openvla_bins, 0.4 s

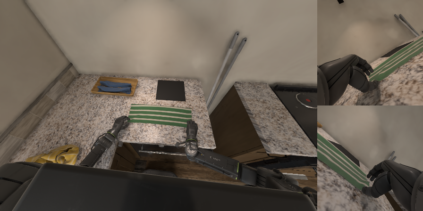R 199 136 717, 13 -7 99, 15 -98 -9, 24, tips 13 21 104, 17 58 105, 3 58 105, -10 58 102, -23 60 92. L -212 115 733, 37 -3 93, -15 99 9, 24, tips 13 -21 104, 18 -57 105, 4 -58 105, -10 -58 102, -24 -60 92. Base. Head 6 54. Camera 1606, 0 -58 -81

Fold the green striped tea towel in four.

130 125 124 121 124 123 84 128 127 128 128 129 128 128 130 128 128 130 128 128 130 128 127 124 124 122 121 126 84 128 129 128 128 126 128 128 126 128 128 127 128 128 127 128 128 128 128 128 128
